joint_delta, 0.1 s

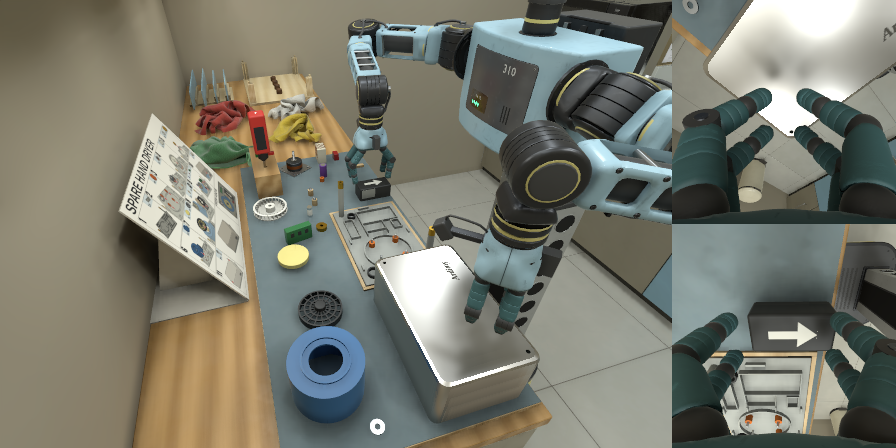R joints 92 53 -102 132 -97 80 79, 345 -143 940, 1 2 -100, -100 1 -1, 74, tips 19 -45 131, 19 45 131, -19 46 131, -19 -46 132. L joints 126 91 -116 115 -86 99 -112, 382 415 1042, 0 0 -100, -72 -70 0, 19, tips 19 18 131, 19 -18 131, -19 -17 131, -19 17 131. Torso joints 722. Base. Camera 655 659 1440, -20 -76 -62, -96 28 -3

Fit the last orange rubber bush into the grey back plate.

R502548515474529483432479t500511500i500488500m500489500r500511500 L500500500500500500500499t500500500i500500500m500500500r500500500 B500500500
